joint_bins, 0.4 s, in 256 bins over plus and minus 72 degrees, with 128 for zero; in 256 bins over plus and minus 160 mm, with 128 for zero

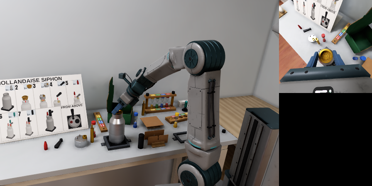R joints 57 4 -14 120 41 34 112, 294 -423 185, 48 -31 -82, -54 -84 -1, 49. Torso joints 488. Base. Camera 406 579 689, -19 -91 -38, -98 18 7

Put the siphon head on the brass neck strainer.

128 128 128 128 126 128 129 148 128 128 128 128
